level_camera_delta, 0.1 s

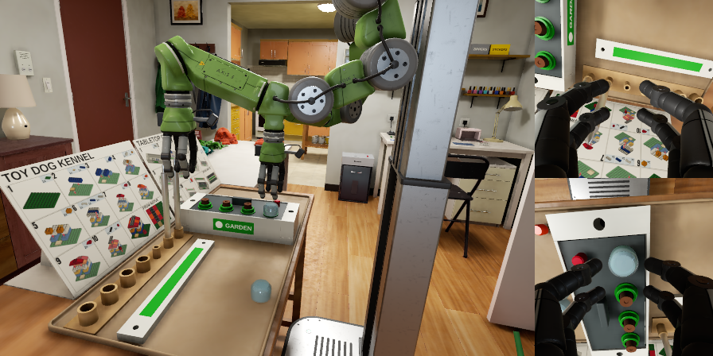R 23 301 869, 0 100 0, -26 0 -97, 45, tips 19 -31 146, 18 30 146, -18 31 147, -18 -31 147. L -201 204 725, 0 100 0, -3 0 -100, 32, tips 19 24 147, 18 -24 147, -18 -24 147, -18 24 147. Base. Camera 453, 1 29 96, 100 -3 0

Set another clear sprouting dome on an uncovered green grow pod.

R500500501500500500501t500500500i500500500m500500500r500500499 L500500501500500500499t500500500i500499500m500500500r500499500 B499503500
